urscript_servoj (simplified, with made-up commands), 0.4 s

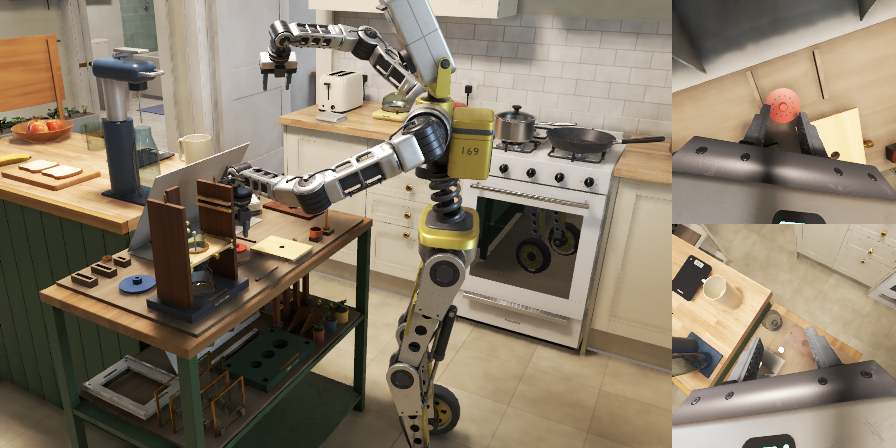R joints 128 15 -115 65 -86 103 101, 558 -206 451, 25 -51 -82, -90 -44 0, 60. L joints 63 24 -68 64 67 -73 -13, 583 131 70, 17 -19 -97, -74 -67 0, 38. Torso joints 477. Base. Camera -42 1710 804, 19 -90 -38, -98 -21 1
right: servoj([2.2372, 0.2651, -2.0098, 1.1271, -1.4981, 1.8043, 1.7633])
right: rq_move(115)
left: servoj([1.1009, 0.4145, -1.1897, 1.1115, 1.1711, -1.2761, -0.2236])
left: rq_move(168)
set_torso([0.477])
set_base([0.000, 0.000, 0.0000])

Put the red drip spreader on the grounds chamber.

left: servoj([1.0727, 0.3625, -1.1963, 1.0120, 1.1546, -1.2180, -0.2665])
set_base([0.000, 0.000, 0.0002])
